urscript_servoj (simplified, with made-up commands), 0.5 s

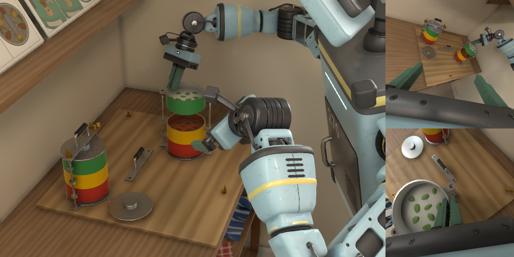R joints 48 79 -34 85 -79 71 -43, 466 -531 222, 34 32 -88, 66 -75 -2, 5. L joints 77 44 -39 132 84 -71 -139, 390 71 438, 33 -77 -55, -71 -59 38, 110. Torso joints 496. Base. Camera 505 1104 1074, -5 -85 -53, -100 6 0
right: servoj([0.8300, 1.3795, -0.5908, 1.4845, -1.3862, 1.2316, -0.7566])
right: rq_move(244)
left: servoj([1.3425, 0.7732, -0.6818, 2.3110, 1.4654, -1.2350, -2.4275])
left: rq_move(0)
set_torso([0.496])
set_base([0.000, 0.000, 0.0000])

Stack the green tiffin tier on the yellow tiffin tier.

right: servoj([0.8060, 1.3701, -0.5992, 1.4835, -1.3850, 1.2025, -0.7630])
right: rq_move(254)
left: servoj([1.3413, 0.7743, -0.6812, 2.3116, 1.4658, -1.2344, -2.4280])
